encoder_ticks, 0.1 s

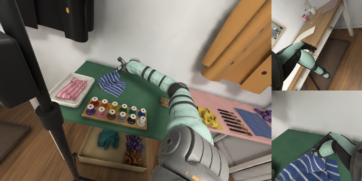R joints 34 81 -17 74 73 -45 100, 642 -592 78, 57 34 -75, 44 -90 -8, 0, tips 11 30 105, 18 40 105, 2 39 105. L joints 90 63 -55 95 87 -97 90, 666 220 168, 0 0 -100, -99 -16 0, 81, tips 13 10 103, 18 -89 104, 3 -89 105. Torso joints 112. Base. Head -55 30. Camera 212 -75 499, 31 -71 -63, -78 -57 26
2435,2974,1858,2894,2877,1532,3180,0,11,30,105,18,40,105,2,39,105,3073,2766,1417,3126,3043,942,3074,81,13,10,103,18,-89,104,3,-89,105,112,0,0,2048,1422,2389

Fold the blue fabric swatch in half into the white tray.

2445,2971,1852,2895,2869,1520,3187,0,15,52,96,16,26,98,4,34,102,3073,2766,1417,3126,3043,942,3073,81,13,10,103,18,-89,104,3,-89,105,112,0,0,2048,1422,2389
